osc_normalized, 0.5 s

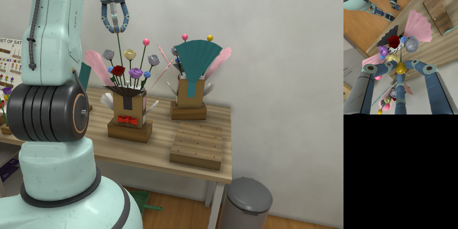R 462 -196 391, -19 -9 -98, 97 -17 -17, 20, tips 0 -18 146, 16 9 146, -16 9 146. Base. Camera -524 -73 570, 83 -31 -47, -31 -95 7

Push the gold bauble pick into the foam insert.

[-0.028, -0.017, -0.158, 0.000, 0.000, 0.000, 0.93, 0.000, 0.000, 0.000, 0.000, 0.000, 0.000, 0.000, 0.000, 0.000, 0.000, 0.000, 0.000]
